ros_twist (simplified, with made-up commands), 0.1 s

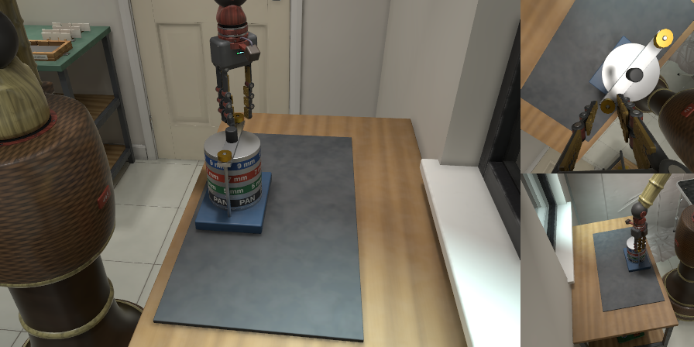R 506 136 215, 0 0 -100, -76 -65 0, 40. Base. Camera 696 -813 709, -12 81 -57, 99 13 -3

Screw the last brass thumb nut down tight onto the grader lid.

twist: {linear: {x: 0.000, y: 0.001, z: 0.004}, angular: {x: 0.00, y: -0.01, z: 2.21}}
gripper: {position: 0.000}
cmd_vel: {linear: {x: 0.000, y: 0.000}, angular: {z: 0.00}}
